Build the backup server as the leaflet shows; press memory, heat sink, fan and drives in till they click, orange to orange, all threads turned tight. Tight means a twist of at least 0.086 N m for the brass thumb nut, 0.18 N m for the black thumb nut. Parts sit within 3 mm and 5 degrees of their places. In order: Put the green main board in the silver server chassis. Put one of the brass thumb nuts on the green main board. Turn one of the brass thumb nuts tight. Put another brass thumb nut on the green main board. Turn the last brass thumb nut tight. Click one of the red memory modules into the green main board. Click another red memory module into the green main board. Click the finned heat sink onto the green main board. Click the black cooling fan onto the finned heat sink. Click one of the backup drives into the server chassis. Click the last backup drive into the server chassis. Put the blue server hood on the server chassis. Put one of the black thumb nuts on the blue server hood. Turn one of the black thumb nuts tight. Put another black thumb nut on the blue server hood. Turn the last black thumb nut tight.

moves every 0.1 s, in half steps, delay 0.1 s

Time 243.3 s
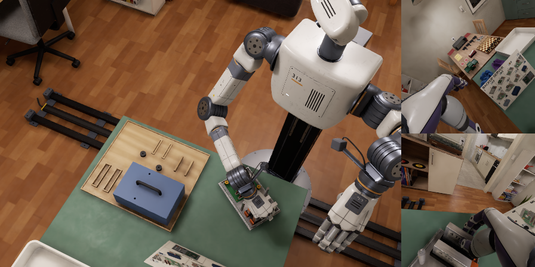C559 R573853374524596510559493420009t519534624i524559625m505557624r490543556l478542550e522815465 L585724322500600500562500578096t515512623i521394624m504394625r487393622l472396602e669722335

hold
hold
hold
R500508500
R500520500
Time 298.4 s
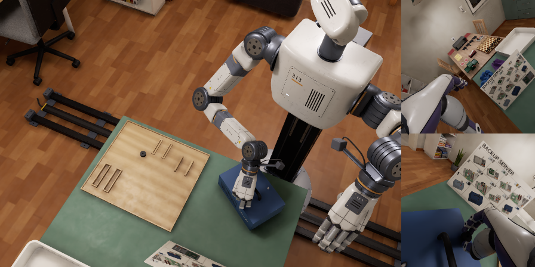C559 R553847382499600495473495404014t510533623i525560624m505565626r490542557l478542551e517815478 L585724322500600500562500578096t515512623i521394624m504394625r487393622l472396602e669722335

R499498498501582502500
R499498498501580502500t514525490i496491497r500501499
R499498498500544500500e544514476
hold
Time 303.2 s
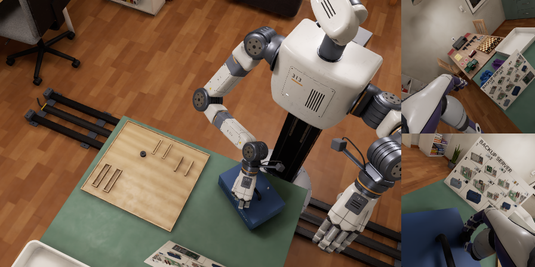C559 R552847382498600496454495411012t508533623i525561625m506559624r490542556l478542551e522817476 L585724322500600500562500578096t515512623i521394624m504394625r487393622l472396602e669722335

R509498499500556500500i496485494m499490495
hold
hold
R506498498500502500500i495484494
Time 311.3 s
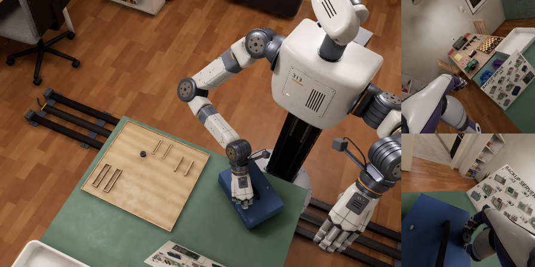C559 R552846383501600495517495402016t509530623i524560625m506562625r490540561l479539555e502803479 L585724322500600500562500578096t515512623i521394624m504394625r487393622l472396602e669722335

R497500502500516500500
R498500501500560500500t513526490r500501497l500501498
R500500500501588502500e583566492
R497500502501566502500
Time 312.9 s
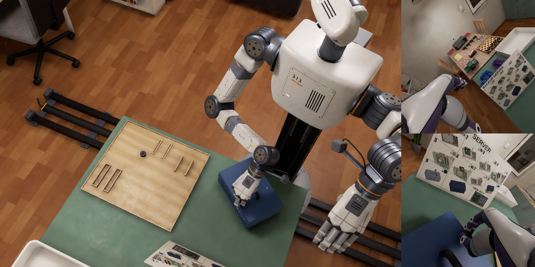C559 R552846382497600496434495425000t525543620i522553624m505560625r490543556l478542551e529820474 L585724321500600500562500578096t515512623i521394624m504394625r487393622l472396602e669722335

Rt494515493i498489495m501484493
Rt496513494i498488495
Rt495508497i499492497m499489495r500500501l500499501
Rt493494502i501504500m499499498r500499504l501498503
Rt491482504i501511500m500508499r500498508l501498507
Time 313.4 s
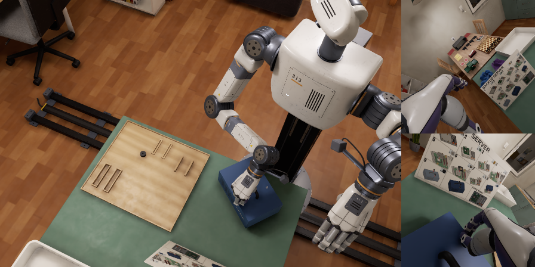C559 R551846382497600496433495426000t525545620i523554625m507559626r490542557l478541551e529820474 L585724321500600500562500578096t515512623i521394624m504394625r487393622l472396602e669722335

R504502507500494500500t490479504i501514500m500510499r500499505l501498507e489496502
R504502507500458500500t488475505i500511501m499510500e446478520
R498504508503410501500t487475504i500506501m499505500r500500502
R496500505502380499500t492485501m499501500l500500501
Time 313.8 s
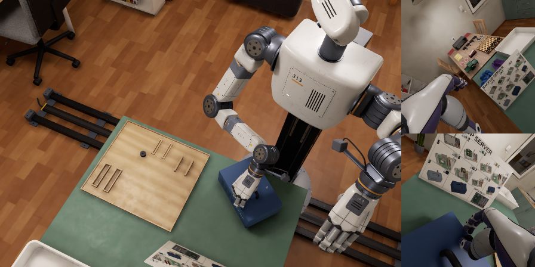C559 R552847383497600496448495415029t515525624i524568625m507569625r490541563l479539558e519816477 L586724322500600500562500578096t515512623i521394624m504394625r487393622l472396602e669722335

R497500502499372498500t500499500m500499500r500500502
R497498499498382497500t503506500r500500502
R499498498498392497500t504508500
R499496498498412497500r500499501
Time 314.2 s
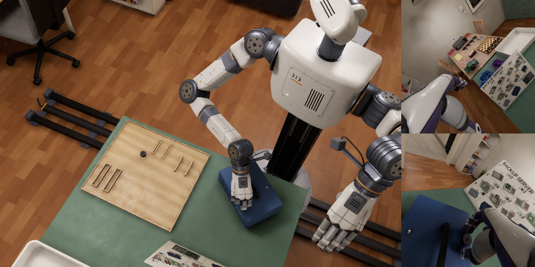C559 R551847383501600496529496404033t513521625i523569625m506569625r490541565l478539559e497798477 L585724322500600500562500578096t515512623i521394624m504394625r487393622l472396602e669722335

R497494499498448497500t502504500e459446474
R497496499
Rt500504499
Rt500504499
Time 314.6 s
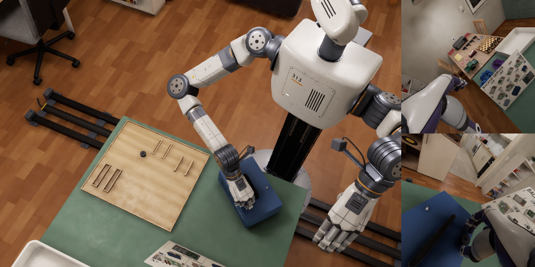C559 R551847383503600496557495418031t516523625i523569625m506569625r490540566l478539559e492791474 L585724322500600500562500578096t515512623i521394624m504394625r487393622l472396602e669722335

Ri500498500m500498500
R498500501t499502500i500495500m500495500
R494500509
R494500509t499501500i500495500m500495500
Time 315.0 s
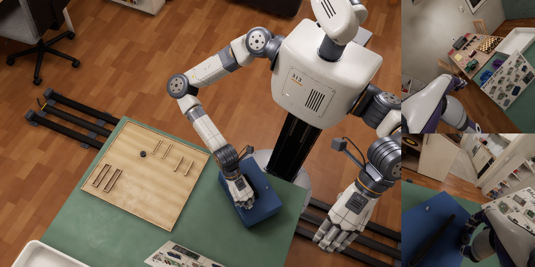C559 R551846384503600496557494418026t515524625i523565625m506565625r490540566l478539559e492791475 L585724322500600500562500578096t515512623i521394624m504394625r487393622l472396602e669722335

R496500505i500495500m500495500
Ri500499500m500495500
Rt500502500i500498500m500499500
R499502503501526502500t501510498i499494498m500497498r500500499
R500502504503560501500t502520494i499490496m499493496r500500497l501501498
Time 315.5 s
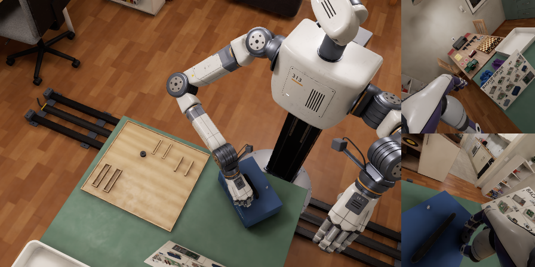C559 R550846384503600496556495417023t515525625i524564626m506562626r490540566l478539559e493792476 L585724322500600500562500578096t515512623i521394624m504394625r487393622l472396602e669722335

R502500503500580500500t503527490i498485494m499488494
R499498503497558499500t504525491m499487494r500500497l501501497
R498498501498526501500t507524491i497486495m500485493r500500497
R497498499l500500498
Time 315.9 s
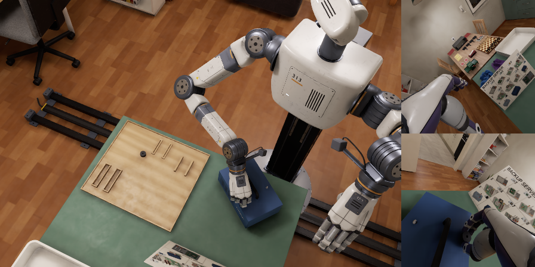C559 R551847385502600495518494402016t510531623i525561625m506563625r490540563l479540557e500801481 L585724322500600500562500578096t515512623i521394624m504394625r487393622l472396602e669722335

Rt511524491r500500497l500500498
Rl500500498
R500498500500526500500t511524491r500501497l500501498
R502500499500574500500
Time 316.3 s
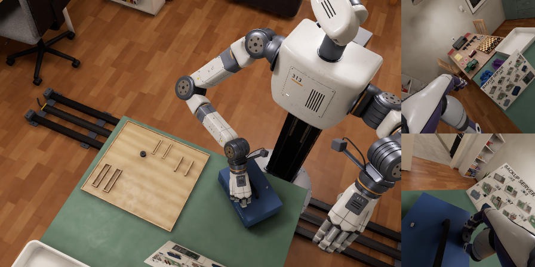C559 R550847385501600495515495401016t510531623i524561625m508563625r490540560l479540554e501803481 L585724322500600500562500578096t515512623i521394624m504394625r487393622l472396602e669722335

R501498502500586500500t512525491m497484493r500501498l500501498
R498498501500552500500t516525491i497488496r500501498l500501498
R494498502501518502500i497490497m497481491
R494498502
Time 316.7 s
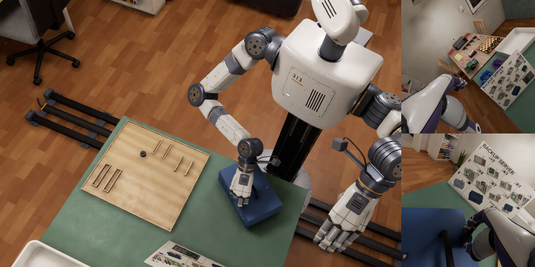C559 R551847385500600495473495404015t510531623i524558624m505564626r490541557l478541552e513812481 L586724321500600500562500578096t515512623i521394624m504394625r487393622l472396602e669722335

Rt514524491i497490496r499501499
R496498500499510503500
R496500498501550502500
R497500499501588502500t515524490i497489495r500501500e592548462
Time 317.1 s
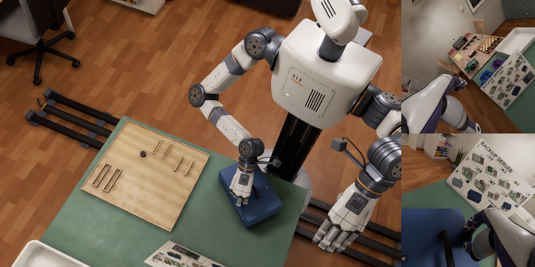C559 R551847385499600495468495405015t511531623i524559625m505564625r490542556l478542551e517815479 L585724322500600500562500578096t515512623i521394624m504394625r487393622l472396602e669722335

R496498500501574502500
Ri498492497m500480491
Rt501514495i499494498m500477489
Rt493511496i499493498m500485494
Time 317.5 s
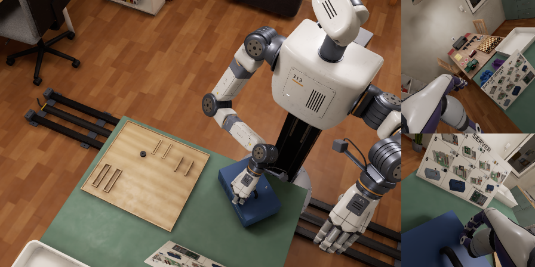C559 R551847384497600496434495425000t526545619i522554623m505561625r490543556l478542551e526819475 L585725321500600500562500578096t515512623i521394624m504394625r487393622l472396602e669722335

R504498509500500500500t492511496i499491497m499486494
Rt492511496i498489496m499486494
Rt493511495m500485493
R503500505t494511495i498488496
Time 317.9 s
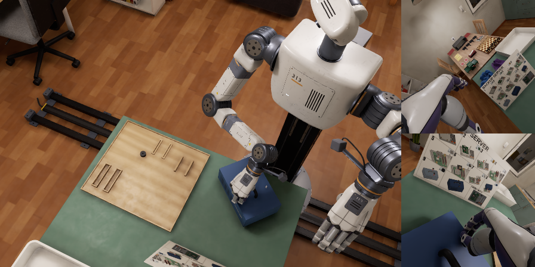C559 R550846384497600496433495426000t525546619i523555624m505560626r490543556l478542551e527819475 L585724321500600500562500578096t515512623i521394624m504394625r487393622l472396602e669722335

Rt496510496i499489496m500485493
Rt494501500i500496498m499492496r500499502l500500501
Rt491487504i500508500m499503499r500498507l501498505
Rt490479505i501512501m500509500r500498506
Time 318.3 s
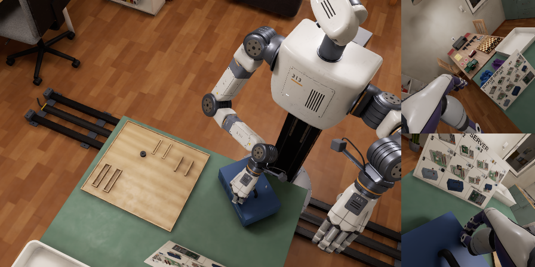C559 R550846384497600496433495426000t525546620i523555625m507559626r490543556l478542551e527819475 L585724321500600500562500578096t515512623i521394624m504394625r487393622l472396602e669722335

R505502504502482499500t489476505i501512501m500510500l500499503
R502504506503438501500t488473505m500508500r500500502l500500502
R496502505500396500500t490481501m500503500r500500502l500500502e387438542
R495500503499376498500t497496500r500500502
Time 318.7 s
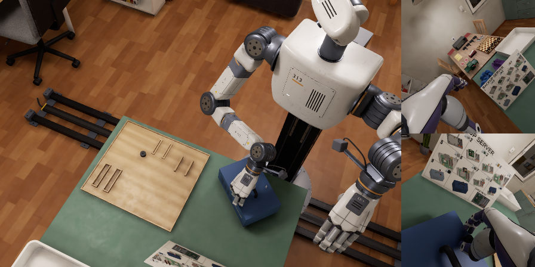C559 R551847385498600496455496411032t514522625i524568625m506570625r490541563l478540557e515814479 L586724322500600500562500578096t515512623i521394624m504394625r487393622l472396602e669722335

R497500502499376498500t502504500m500499500r500500502l500500502
R500498500499386498500t503507500r500500502
R499496498498396497500t503505500
R498496497498426497500l501499501
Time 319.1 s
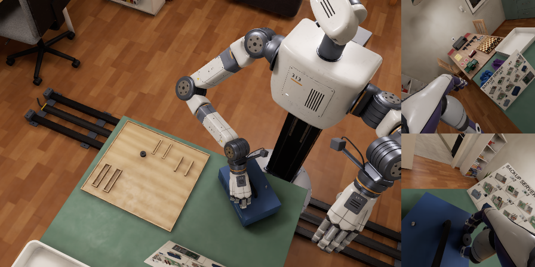C559 R550847385500600496527496404032t514522625i524568625m506569625r490541565l478540559e498800480 L585724322500600500562500578096t515512623i521394624m504394625r487393622l472396602e669722335

R495494496498464497500t500504499
hold
Rt499505499
Rt499505499
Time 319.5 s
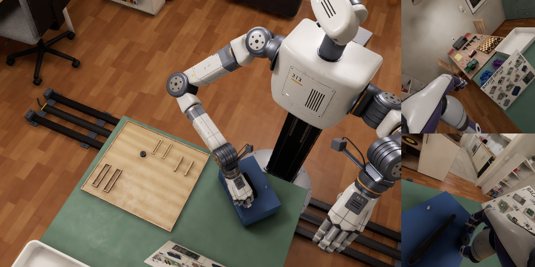C559 R550846385503600496557495418031t516523625i524568625m506569625r490540566l479539560e492791476 L585724322500600500562500578096t515512623i521394624m504394625r487393622l472396602e669722335

R500500500t499502500i500495500m500495500
R496500505500498500500t499501500
R492500510i500495500m500495500
R494500509i499495500m500495500
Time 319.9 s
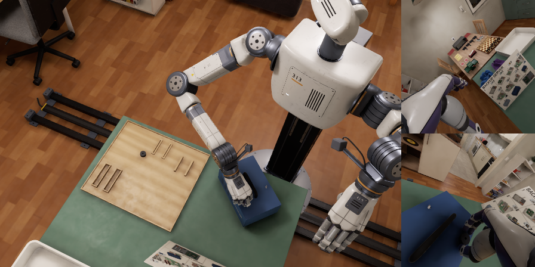C559 R549846385503600496557495418026t515523625i524564625m506565625r490540566l479539560e492791476 L585724322500600500562500578096t515512623i521394624m504394625r487393622l472396602e669722335

Ri500495500m500495500
Ri499499500m500495500
R499502503500508500500t500506499i499497499m500498499
R500502504500540500500t501515496i498493497m500495496r500500498l500501498
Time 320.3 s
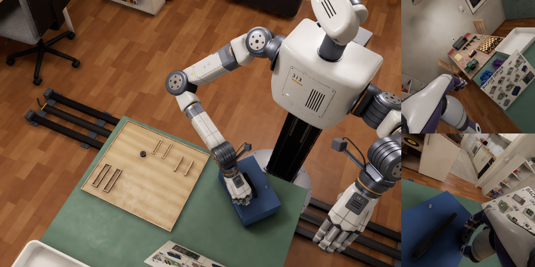C559 R549846386503600495556494417023t515524624i524563626m506561626r490540566l479539560e491791478 L585724322500600500562500578096t515512623i521394624m504394625r487393622l472396602e669722335

R500502504503572501500t502524493i498488496m499490495r500500497l500500497
R499500503500574500500t503525491i498485495m499487494l501500497
R498500501498544501500r500500497l501500497
Rt508524492i498485495m499484493r500500497
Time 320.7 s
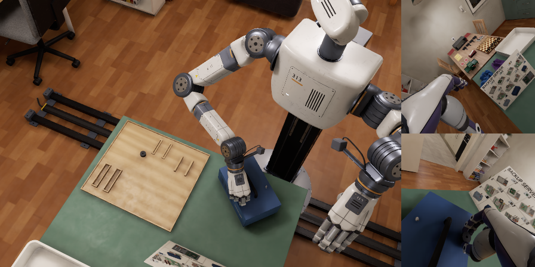C559 R549847386502600495518495402016t510531623i524561625m506562625r490540563l479539556e499800483 L585724322500600500562500578096t515512623i521394624m504394625r487393622l472396602e669722335

Rt510524492i497486495l500500498
Rt511524492r500500497l500500498
R498500501500508500500
R498500501502546499500t512525491r500501497l500501498e536536501
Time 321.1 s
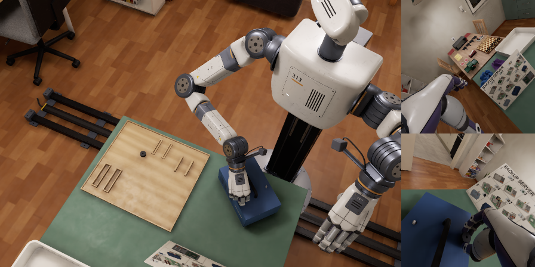C559 R549846386501600495516494401016t510530623i524560625m506562625r490540559l479539554e500801483 L585724322500600500562500578096t515512623i521394624m504394625r487393622l472396602e669722335

R500500500502586499500
R498500501500576500500
R497500502499538503500t517525491m499483492r500501498l500501499
R494500502
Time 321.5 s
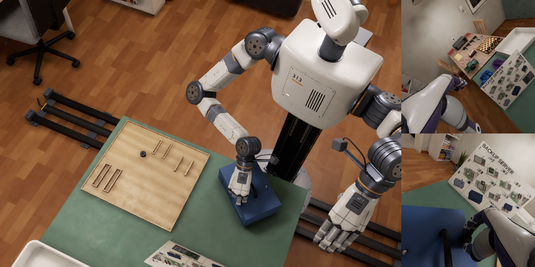C559 R550846386500600495473495404015t510531623i524557625m506564626r490541557l479541552e511811482 L586724321500600500562500578096t515512623i521394624m504394625r487393622l472396602e669722335

hold
Ri498490496m499481491r499501499l500501499
R494500502501524502500
R496500500501570502500e570540472
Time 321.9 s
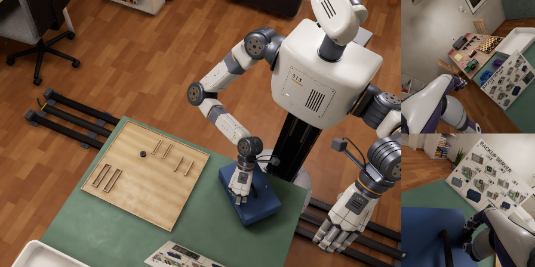C559 R550846386499600495468495405015t511531623i525557625m506563626r490542556l478542551e513812481 L585724322500600500562500578096t515512623i521394624m504394625r487393622l472396602e669722335

R498500501500586500500t514525490r500501500
R497500502500556500500
Rt518525490i496491496
R493500504t508521492i497493497m499479490
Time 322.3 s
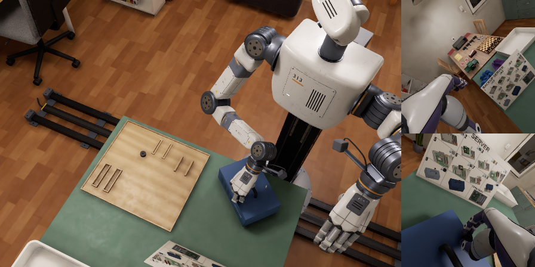C559 R550846386497600495434495425005t523539621i523553623m506564626r490543556l478542551e525819477 L586724321500600500562500578096t515512623i521394624m504394625r487393622l472396602e669722335

Rt499514495i498491497m499476489
Rt492512496m500483493
hold
Rt495512496i498489496m498485494
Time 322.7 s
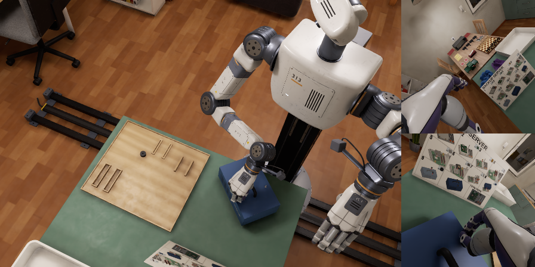C559 R549846385497600495433495426000t526546619i523554624m506559625r490543556l478542551e525819477 L585724321500600500562500578096t515512623i521394624m504394625r487393622l472396602e669722335

Rt495508497i498491496m499488494r500500501l500499501
Rt493495501i499501499m500497497r500499502l501498503
Rt491483505i500511501m500507499r500498505l501498506
Rt490479505i500513501m500510500r500498508l501498507
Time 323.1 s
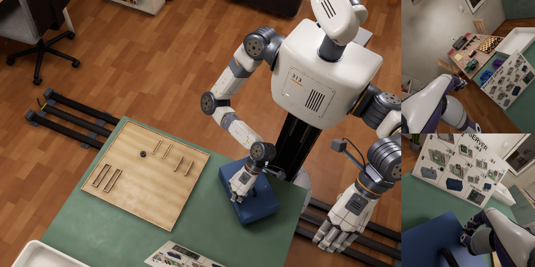C559 R549846386497600495433495426000t526546619i523556624m506560625r490542558l478540553e525819477 L585724321500600500562500578096t515512623i521394624m504394625r487393622l472396602e669722335

R503502505503466501500t488474506i501511501m500510500
R500504507503418501500t486472505i500506500m500506500r500499505l500500503e411454536
R496502505500384500500t488481501m500501500r500500502
R495500503499372498500t497497500l500500501e368402528
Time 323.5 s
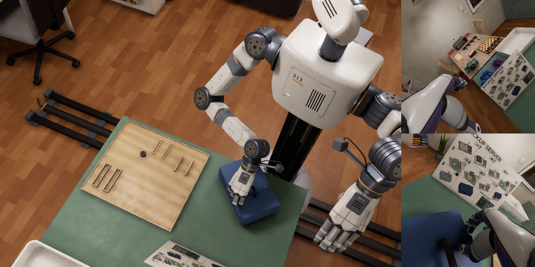C559 R549847386498600496473496404036t513518625i524569625m506570625r490540566l478539559e511811481 L585724322500600500562500578096t515512623i521394624m504394625r487393622l472396602e669722335

R498498501498380497500t502505499
R499496498498394497500t504508500
R499496498498408497500
R496496498498438497500t501503500
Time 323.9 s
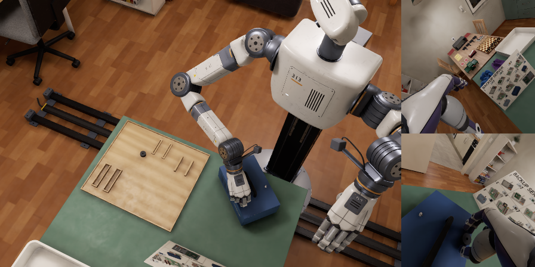C559 R549847387502600496548496412031t515523625i523569625m506569625r490541566l478539560e492792479 L585724322500600500562500578096t515512623i521394624m504394625r487393622l472396602e669722335

R497496499
Rt500503500
hold
hold
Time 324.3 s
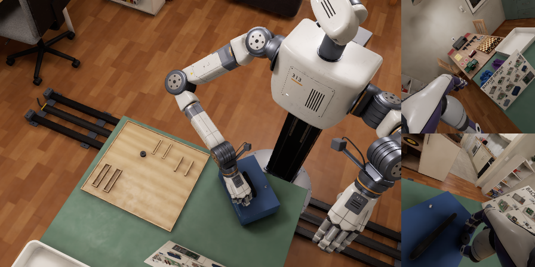C559 R549847387503600496557495418030t515524625i523569625m506569625r490541566l478539560e490789477 L585724322500600500562500578096t515512623i521394624m504394625r487393622l472396602e669722335

R498498504t500501499i500496500m500495500
R495500508
R495500508i500496500m500495500
R498500504500498500500i500496500m500495500
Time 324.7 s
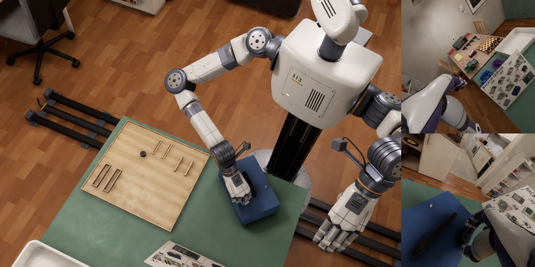C559 R548846388504600496557494418025t515525624i524565625m506564625r490541566l478539560e490789478 L585724322500600500562500578096t515512623i521394624m504394625r487393622l472396602e669722335

Rt500499500i500498500m500495500
R500500500500506500500t500502500m500498499
R501502502503538501500t501511498i499495498m500495497r500500498l501500498
R502502503503570501500t502521494i499490497m500491495r500500497l501500497
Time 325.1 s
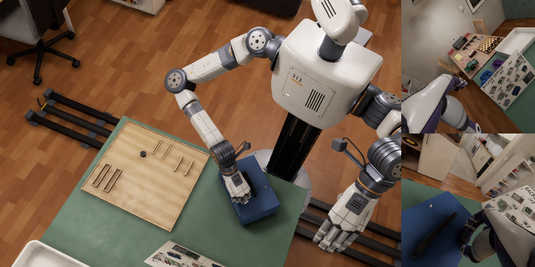C559 R548846387503600496549495413021t515527624i524564625m506562625r490541566l479539559e491791480 L585724321500600500562500578096t515512623i521394624m504394625r487393622l472396602e669722335

R501500502500574500500t502525491i498487495m499488494
R500498500498548501500i498488496m499487494r500500497l501500497
Rt507523492i498488496m499485494r500500497
Rt509523492m499484493l501500498
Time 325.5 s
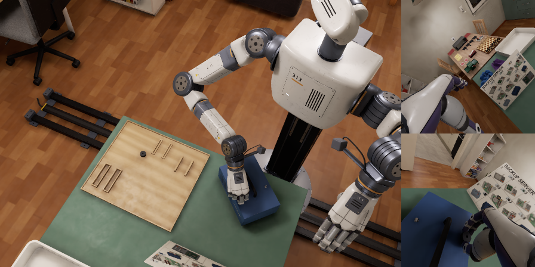C559 R549847388501600495517495402016t510531623i524561624m506563625r490540562l479539556e498799483 L585724322500600500562500578096t515512623i521394624m504394625r487393622l472396602e669722335

R497498499r500500497l500500498
R498498501500504500500t510524491l500500498
R500500500500540500500
R500500500500584500500t510524491r500501498l500501498
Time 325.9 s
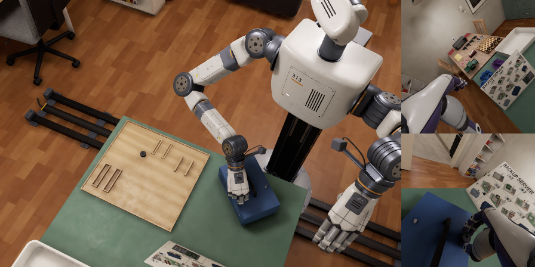C559 R548847388501600495514495401016t511531623i524561625m505562625r490540559l479539554e498799483 L585724322500600500562500578096t515512623i521394624m504394625r487393622l472396602e669722335

R501498502498578501500
R503498501498542501500t513524491i497488496m501487494r500501498
hold
Rt514523491m500485493r499501499l500501499
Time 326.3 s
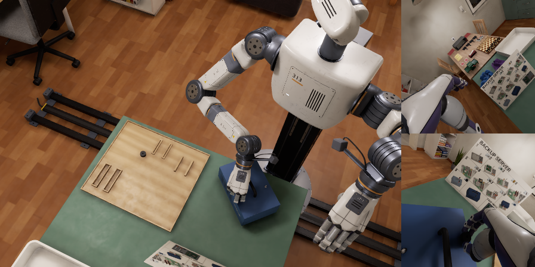C559 R549847388499600495473495404015t510531623i525560624m506562625r490541557l479540552e510810484 L586724322500600500562500578096t515512623i521394624m504394625r487393622l472396602e669722335

hold
R500498500500518500500
R499500498502564499500t513523492r500501499l500501499e564540470
R499500498500588500500
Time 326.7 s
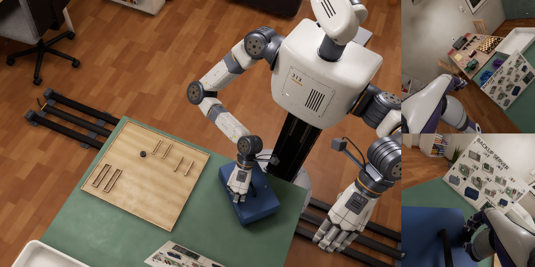C559 R549846388499600495464495407014t512532623i525560625m504562625r490542557l478541551e511811483 L585724322500600500562500578096t515512623i521394624m504394625r487393622l472396602e669722335

R498498501501560502500t514524491i496490496m501484492r500501499
R497500502501524502500
Rt513526490i497490496m500477490
Rt506523491i498491497
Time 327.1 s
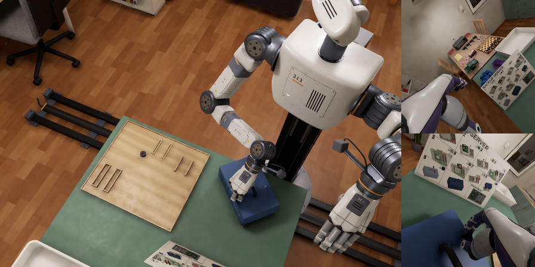C559 R549847387497600496434495425002t526542620i523555623m505563625r490543556l478542550e524818478 L585724321500600500562500578096t515512623i521394624m504394625r487393622l472396602e669722335

Rt496511496i498492497m500477489
Rt492510496m502485494
Rt492510496i499490497m502486494
R505500508t493511496
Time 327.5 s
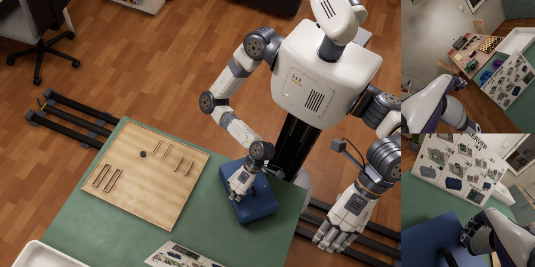C559 R548846387497600496433495426000t526547619i522555624m505558625r490543556l478542550e524818478 L585724321500600500562500578096t515512623i521394624m504394625r487393622l472396602e669722335

Rt492506498i500493498m500489495r500500501l500499501
R506500506502496499500t493493502i500503499m500499497r500499504l501498503
Rt491481505i501511501m501508500r500498508l501498507
Rt490477505i501513501m501511500r500498505l501498508
R503502508500464500500t488474505i500510501m501511500
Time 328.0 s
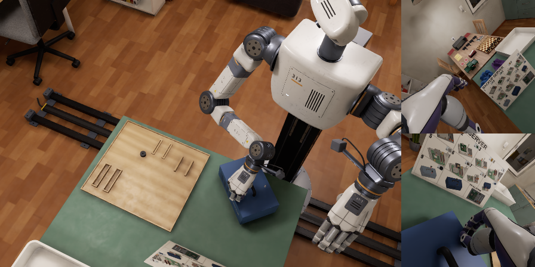C559 R548846387497600496434495425003t526544620i524561625m506562625r490541561l479540555e524818477 L585724321500600500562500578096t515512623i521394624m504394625r487393622l472396602e669722335

R498506508501416502500t486475504m500505500r500500502e406448542
R496502505500382500500t491487501r500500502
R497500502501372497500t498500500
R498500501501382497500t502506500m500499500r500500502
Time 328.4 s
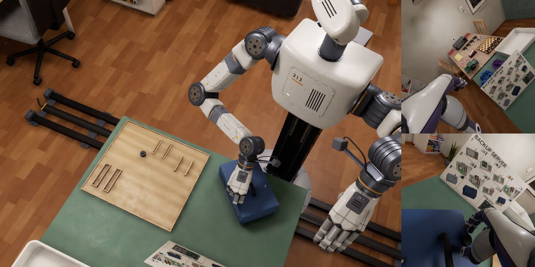C559 R548847388499600496486495401037t511517625i523569625m506570625r490541564l479539559e503805483 L585724322500600500562500578096t515512623i521394624m504394625r487393622l472396602e669722335

R500498500499392498500r500500502
R500496500498408497500t503504500
R497496499498442497500e458440472
Rt501503499
